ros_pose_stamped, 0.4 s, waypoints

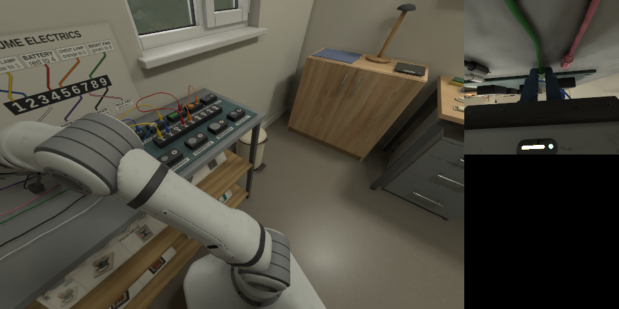R 523 346 818, 32 -70 -64, 91 41 1, 10. Base. Camera -3 116 1245, 63 -29 -71, -42 -91 0
pose: {position: {x: 0.5230, y: 0.3458, z: 0.8183}, orientation: {x: 0.493, y: 0.759, z: -0.228, w: 0.358}}
gripper: {position: 0.0103}
base: {forward: 0.0000, left: 0.0000, turn_left: 0.000}

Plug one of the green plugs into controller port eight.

pose: {position: {x: 0.5297, y: 0.3090, z: 0.9612}, orientation: {x: 0.633, y: 0.705, z: -0.124, w: 0.296}}
gripper: {position: 0.0004}
base: {forward: 0.0003, left: 0.0000, turn_left: 0.000}
